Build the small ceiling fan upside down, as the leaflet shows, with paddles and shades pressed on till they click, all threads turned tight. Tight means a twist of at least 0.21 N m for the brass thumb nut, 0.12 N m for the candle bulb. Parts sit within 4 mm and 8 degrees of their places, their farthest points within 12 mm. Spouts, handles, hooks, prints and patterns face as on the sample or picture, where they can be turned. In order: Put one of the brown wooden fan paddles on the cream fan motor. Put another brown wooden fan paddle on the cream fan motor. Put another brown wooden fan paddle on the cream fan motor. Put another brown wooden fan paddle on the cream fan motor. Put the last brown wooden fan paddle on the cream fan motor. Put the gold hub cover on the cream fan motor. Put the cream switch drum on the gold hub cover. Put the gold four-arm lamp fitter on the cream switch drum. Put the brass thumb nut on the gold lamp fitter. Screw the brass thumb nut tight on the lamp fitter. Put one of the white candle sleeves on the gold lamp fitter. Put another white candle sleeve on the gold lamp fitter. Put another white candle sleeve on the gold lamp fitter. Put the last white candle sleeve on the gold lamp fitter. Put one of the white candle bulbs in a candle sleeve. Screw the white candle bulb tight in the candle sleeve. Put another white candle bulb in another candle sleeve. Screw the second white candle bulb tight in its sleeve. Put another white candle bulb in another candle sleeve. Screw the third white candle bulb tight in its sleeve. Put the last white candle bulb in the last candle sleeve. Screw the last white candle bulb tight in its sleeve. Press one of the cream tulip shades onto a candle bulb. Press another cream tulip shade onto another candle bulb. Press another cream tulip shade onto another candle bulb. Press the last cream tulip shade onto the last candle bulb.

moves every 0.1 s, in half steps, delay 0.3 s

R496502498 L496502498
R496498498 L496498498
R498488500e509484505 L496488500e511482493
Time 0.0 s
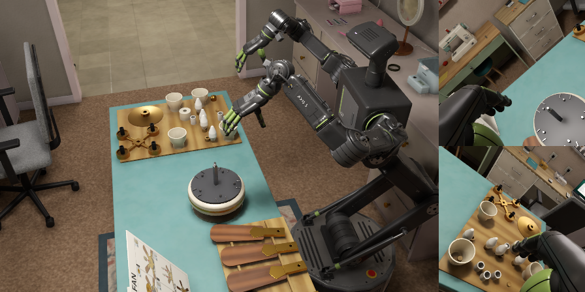C539 R527727659499600500401499488096t515488623i521606624m504606625r487607622l472604602e578717721 L513711535500600500599500512096t515512623i521394624m504394625r487393622l472396602e583704494

R498472500e511470507 L498474500e511466493
R498460500e509460505 L498460500e509456493
R496452498e506454503 L496450498e508452497
R496454498e508456503 L496454498e509452495
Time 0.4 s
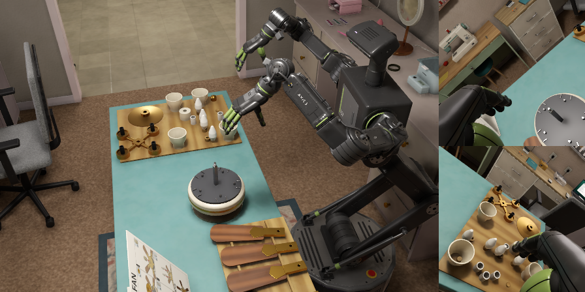C539 R527723659499600500401499488096t515488623i521606624m504606625r487607622l472604602e578714721 L513708535500600500599500512096t515512623i521394624m504394625r487393622l472396602e583701495

R496460498e509458505 L496462500e511456493
R498464498e509462507 L496466500e511458491
R498460500e509460507 L496460498e509456493
R498460500e511458507 L496460498e511456491
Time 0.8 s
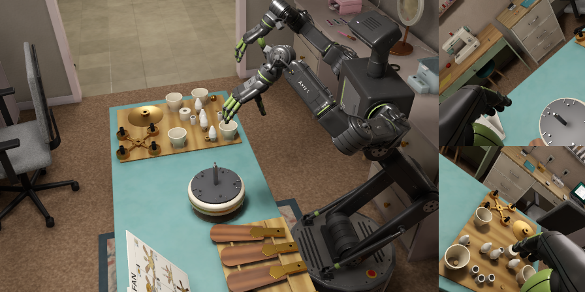C539 R527713659499600500401499488096t515488623i521606624m504606625r487607622l472604602e577704721 L513697535500600500599500512096t515512623i521394624m504394625r487393622l472396602e583691495

R496462500e511458507 L496462500e511456491
R496464498e509458507 L496462500e511456491
R496460498e509456507 L496460498e511454491
R498466498e511458507 L496468498e511458489
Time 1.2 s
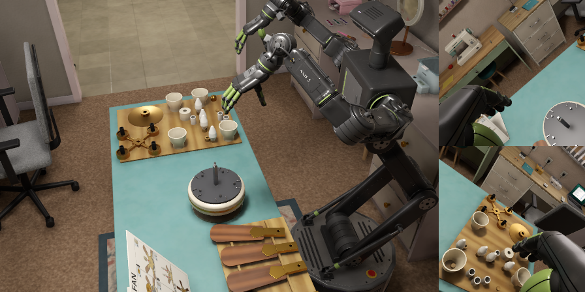C539 R527704659499600500401499488096t515488623i521606624m504606625r487607622l472604602e578695721 L513688535500600500599500512096t515512623i521394624m504394625r487393622l472396602e582682495

R498478498e513468510 L496480498e512466487
R496492500 L496492500
R496500500
hold
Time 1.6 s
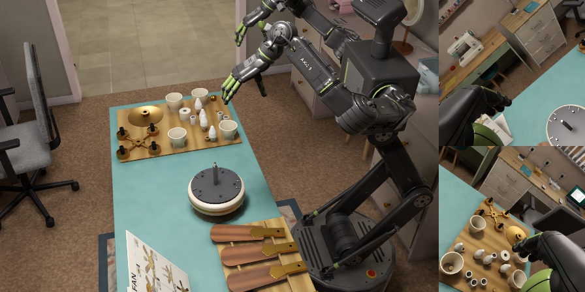C539 R527697659499600500401499488096t515488623i521606624m504606625r487607622l472604602e578687721 L513681535500600500599500512096t515512623i521394624m504394625r487393622l472396602e583674495

hold
L498500498
hold
Lr500502500
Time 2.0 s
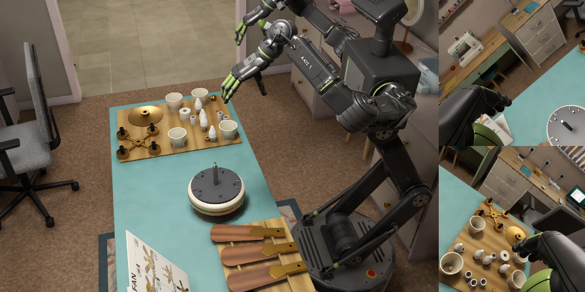C539 R527697659499600500401499488096t515488623i521606624m504606625r487607622l472604602e578687721 L513681535500600500599500512096t515512623i521394624m504394625r487393622l472396602e583673494

Li501500500m501500500r500520501l501508504
Li502500500r501551487l503537506
Li502500500m502500500r502562457l507561486
Lr502540448l506552460
Lr502514464l504525456
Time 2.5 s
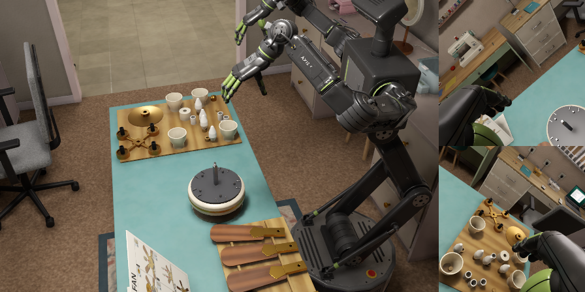C539 R527696659499600500401499488096t515488623i521606624m504606625r487607622l472604602e578686721 L513681535500600500599500512096t515512623i522395624m505394625r488407623l473401605e583673494

Lr501501485l500503475
Lr500500495l501500492
L496504498500502500500t500495501i500507501m500506500r500499497l500500495
L499518494500508500500t500488501i500515501m500512500l500500496
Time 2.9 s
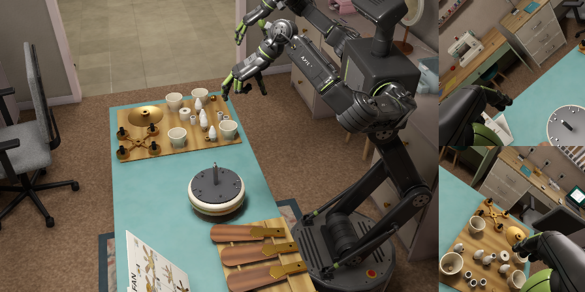C539 R527696659499600500401499488096t515488623i521606624m504606625r487607622l472604602e578686721 L513681535500600500599500512096t515512623i523394624m506394625r490460570l479462567e583673494

L504534486502518498500t500487501i501514501m500512500r500500499
L506552479502528498500t500487500i501511500m500512500
L509562471502534500500t500488500i500511500m500512500
L511568471502536500500t500488500i500510500m500512500
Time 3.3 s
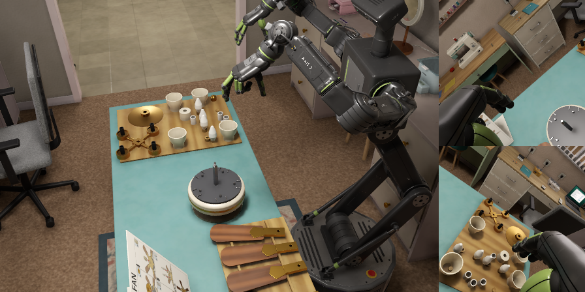C539 R527696659499600500401499488096t515488623i521606624m504606625r487607622l472604602e578686721 L513682535500600499600500510090t515506624i523403626m506400625r490460567l479461560e583675493

L511568471502536500500t500493500i500502500m500503500
L511568473502538498500t501477497i499510499m500510498r500500498l501499498
L511568473502538498500t500496500i500503500m500503500r500500499l501500500
L511568473502538498500t501480496i499512498m500513497r500500498l500500498e548536467
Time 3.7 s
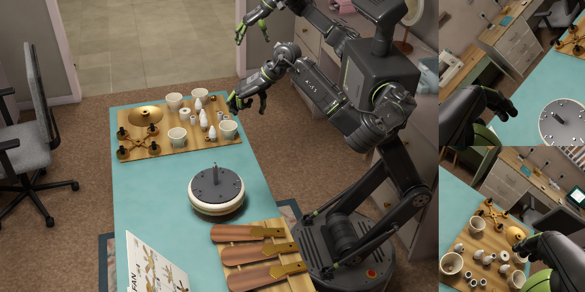C539 R527696659499600500401499488096t515488623i521606624m504606625r487607622l472604602e578686721 L516694530500600501599500486058t515490624i524418626m506416625r490460566l478461560e588685485

L511568473502536498500t499509501i500497500m500498501r500500501l500500501
L511568473502536498500
L509570473502538500500i501493501
L509570471502538500500
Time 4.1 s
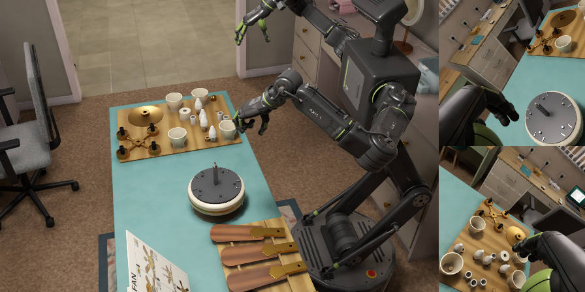C539 R527696659499600500401499488096t515488623i521606624m504606625r487607622l472604602e578687721 L520711523502600502589499455030t516472623i523428625m506427624r490460564l479461558e597696477

L511570471500538498500
L511568473500536498500
L511568475500538498500
L511570473500538498500
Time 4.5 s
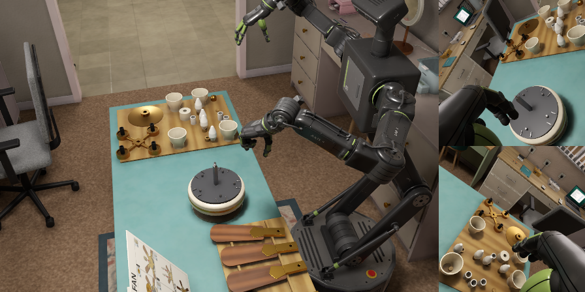C539 R527696659499600500401499488096t515488623i521606624m504606625r487607622l472604602e578687721 L523725518503600503573500432049t515485624i524421626m506420625r490460566l479461560e601704474

L509570473500538498500e517514494
L509572473500538498500
L511574473500536498500
L511580473500536498500
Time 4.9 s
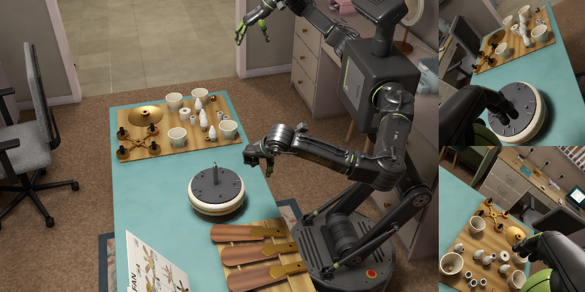C539 R527696659499600500401499488096t515488623i521606624m504606625r487607622l472604602e578687721 L526738513504600502555500416050t515485624i524421626m506420625r490460566l479461560e602708474

L509582475500538498500
L509590473500538498500
L511596475500536498500
L508600479500530500500e500524504
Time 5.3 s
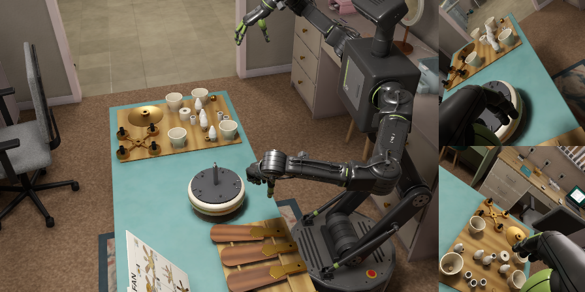C539 R527696659499600500401499488096t515488623i521606624m504606625r487607622l472604602e578686721 L529754507506600502530500404050t515485624i524421626m506420625r490460566l479461560e600713475

L504596482498524500500
L501574490498514500500
L498550496
L496526498
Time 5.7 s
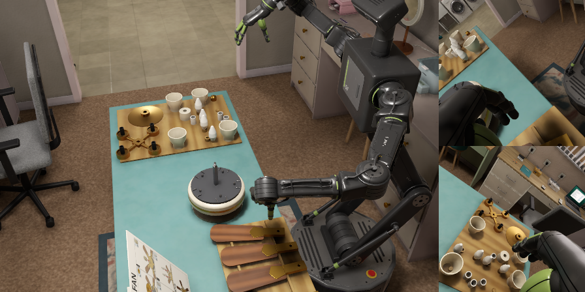C539 R527696659499600500401499488096t515488623i521606624m504606625r487607622l472604602e578686721 L532774502507600501504500400050t515485624i524421626m506420625r490460566l479461560e596720478

L496510498
hold
hold
hold
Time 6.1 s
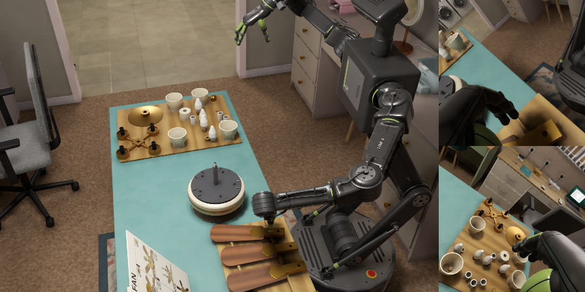C539 R527696659499600500401499488096t515488623i521606624m504606625r487607622l472604602e578686721 L533785500508600500497500400050t515485624i524421626m506420625r490460566l479461560e594724480

hold
L492504499
L492506499
hold
L494504497
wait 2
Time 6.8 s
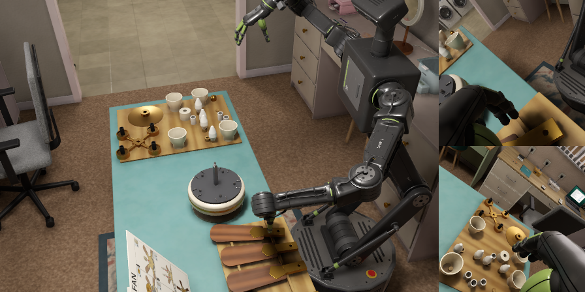C539 R527696659499600500401499488096t515488623i521606624m504606625r487607622l472604602e578686721 L532786500507600499498500400050t515485624i524421626m506420625r490460566l479461560e593724480

L496502502502500500500
hold
L496502502
hold
hold
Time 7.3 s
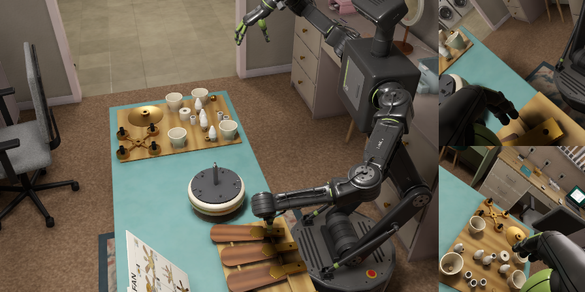C539 R527696659499600500401499488096t515488623i521606624m504606625r487607622l472604602e578686721 L532786501507600500498500400050t515485624i524421626m506420625r490460566l479461560e593724481

L496520498
L496538498
L496546498
L496544498
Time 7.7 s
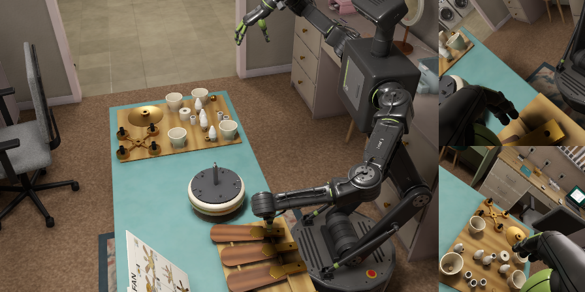C539 R527696659499600500401499488096t515488623i521606624m504606625r487607622l472604602e578686721 L532786501507600500498500400050t515485624i524421626m506420625r490460566l479461560e593725481

L496538500
L496528500
L496516498
hold
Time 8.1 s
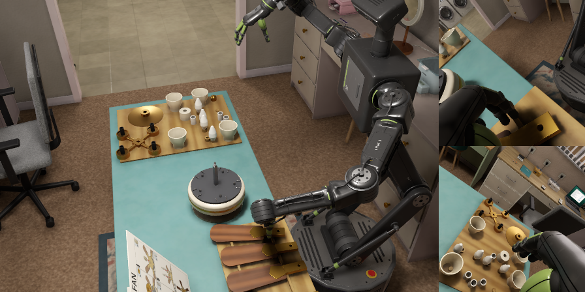C539 R527696659499600500401499488096t515488623i521606624m504606625r487607622l472604602e578686721 L532794501507600500498501400050t515485624i524421626m506420625r490460566l479461560e592728482

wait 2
Lt500494500i500505500m500505500
hold
Li500506500m500505500
Lt500496500i500506500m500505500
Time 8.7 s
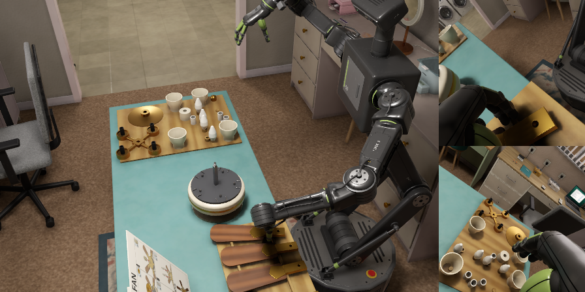C539 R527696659499600500401499488096t515488623i521606624m504606625r487607622l472604602e578686721 L532797501507600500498501400049t515485624i524421626m506421625r490460566l479461560e592729483

Lt500496500i500506500m500505500
Lt500496500i500506500m500505500
Lt500496500i500506500m500505500
Lt500496500i500506500m500505500
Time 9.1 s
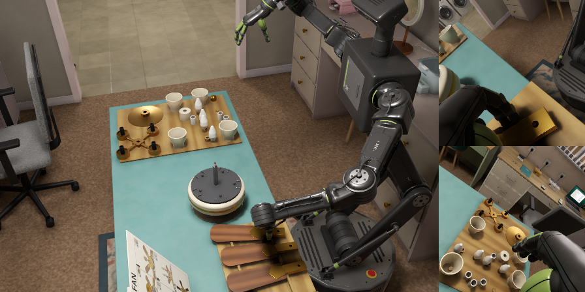C539 R527696659499600500401499488096t515488623i521606624m504606625r487607622l472604602e578686721 L532797501507600500498501400037t515479624i524428626m506427625r490460566l479461560e592729483

Lt500501500i500501500m500505500
Lt500498499i499503499m500501499
Lt502480495i498510497m500507497r500500499l500500499
Lt504463486i497518494m500514493r500500497l500500497
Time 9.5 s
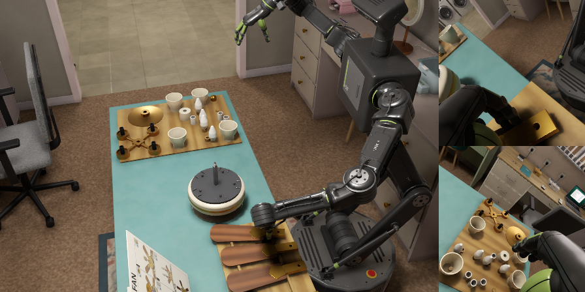C539 R527696659499600500401499488096t515488623i521606624m504606625r487607622l472604602e578686721 L532797501507600500498501400028t515476625i524434626m506433626r490460566l479461560e592729483

Lt506455478i497523490m499520490l501500497
Lt506457479i497524490r500500497
Lm499521490r500500497l501499498
Lm499521490l500500498
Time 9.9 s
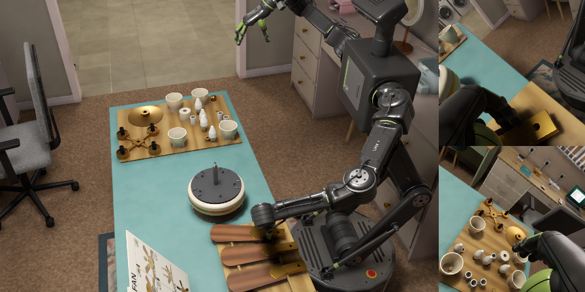C539 R527696659499600500401499488096t515488623i521606624m504606625r487607622l472604602e578686721 L532797501507600500498500400025t515474624i523435626m506434625r490460565l479461558e592729483

Lt505457479r500500497l500500498
Ll500500498
Lt506457479r500499497l500499498
Ll502502500
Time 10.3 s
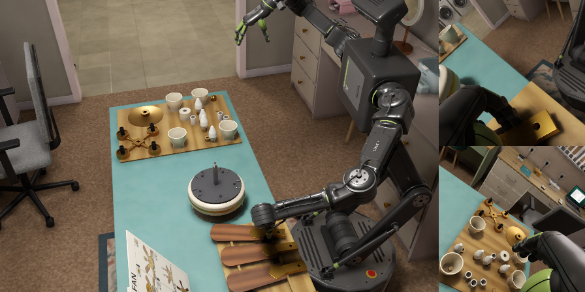C539 R527696659499600500401499488096t515488623i521606624m504606625r487607622l472604602e578686721 L532797501507600500498501400024t515473624i524435625m506434625r490460561l479460555e592729483

hold
hold
hold
hold
hold
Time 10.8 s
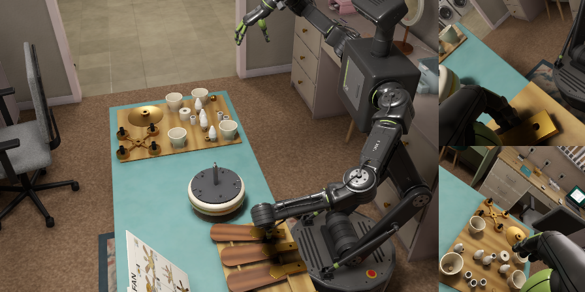C539 R527696659499600500401499488096t515488623i521606624m504606625r487607622l472604602e578686721 L532797501507600500498501400024t514473624i524435625m505434625r491459558l480462554e592729483

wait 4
L496476500
L496446500e525462473
L496418500
L496400500
L494390499502498500500
L494396501502494500500
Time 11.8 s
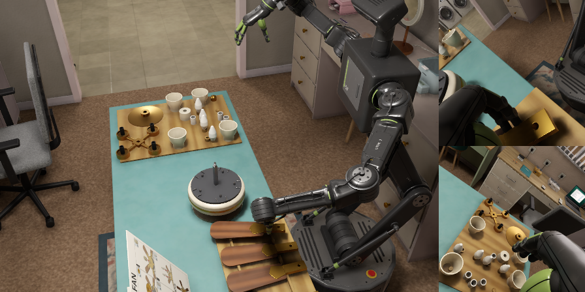C539 R527696659499600500401499488096t515488623i521606624m504606625r487607622l472604602e578687721 L532786501507600500498500400024t514473624i524435625m505434625r491459558l480462554e593724480

L491418507500482500500
L488444513500468500500
L488468515500462500500
L488482515500460500500
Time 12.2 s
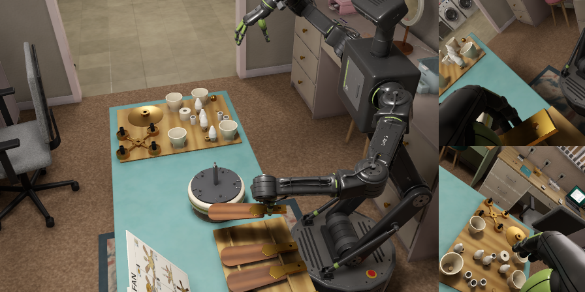C539 R527696659499600500401499488096t515488623i521606624m504606625r487607622l472604602e578686721 L532764502507600501504501400024t514473624i524435625m505434625r491459558l480462554e596716477

L488492515500462502500e545484479
L488498515500462502500
L488502515500462502500
L488504515500462502500
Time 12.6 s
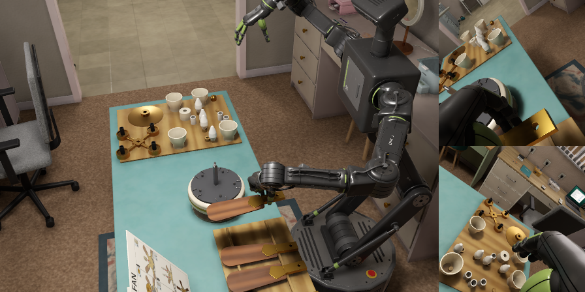C539 R527696658499600500401499488096t515488623i521606624m504606625r487607622l472604602e578687721 L530759505506600502533500405024t514473624i524435625m505434625r491459558l480462554e602714474

L488504515500462502500
L488506515500460502500
L488508515500460502500
L488508517500462500500
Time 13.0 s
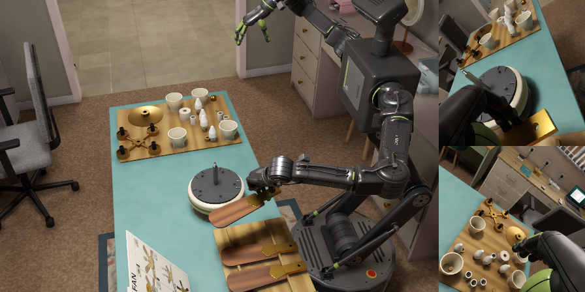C539 R527696659499600500401499488096t515488623i521606624m504606625r487607622l472604602e578686721 L528759509505600504558500419024t514473624i524435625m505434625r491459558l480462554e608713472

L488508517500462500500
L488506515498462502500
L490506515498462502500
L490508517500462500500
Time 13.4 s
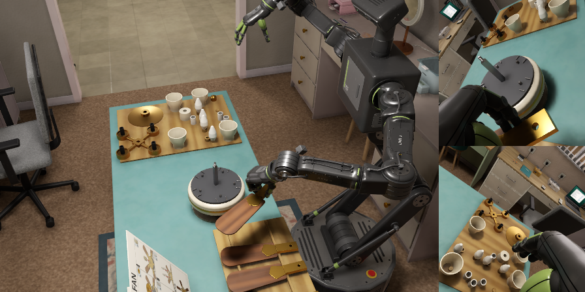C539 R527696659499600500401499488096t515488623i521606624m504606625r487607622l472604602e578686721 L526760512504600504577500436024t514473624i524435625m505434625r491459558l480462554e610713471

L488508517500462500500
L488508517498462500500e504492498
L488508517498460500500e502490498
L488508517498460500500
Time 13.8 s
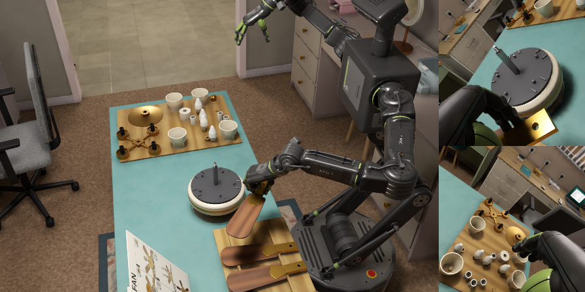C539 R527696659499600500401499488096t515488623i521606624m504606625r487607622l472604602e578686721 L524761516502600504593500464024t514473624i524435625m505434625r491459558l480462554e611713471

L488508515498460500500
L488508515498462500500
L490508517498462500500
L490508517498460500500
